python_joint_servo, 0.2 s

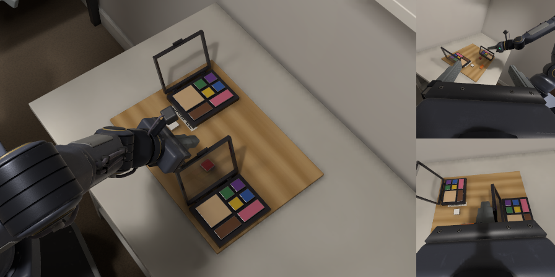R joints 4 29 14 125 38 -29 125, 526 -143 158, 76 11 -64, 15 -99 1, 0. L joints 31 0 -12 119 58 82 65, 364 253 320, 47 -84 -26, -80 -53 27, 110. Torso joints 519. Base. Camera 259 -639 1110, 27 44 -86, 87 -49 3
right.servo_j([0.065, 0.502, 0.243, 2.188, 0.667, -0.504, 2.177])
right.gripper.move(0.000)
left.servo_j([0.547, 0.002, -0.210, 2.084, 1.004, 1.432, 1.135])
left.gripper.move(0.110)
torso.move(0.519)
base.move(0.000, 0.000, 0.000)

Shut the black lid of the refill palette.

right.servo_j([0.083, 0.594, 0.265, 2.164, 0.608, -0.570, 2.218])
left.servo_j([0.548, 0.001, -0.210, 2.085, 1.003, 1.433, 1.135])
base.move(0.000, 0.000, 0.001)
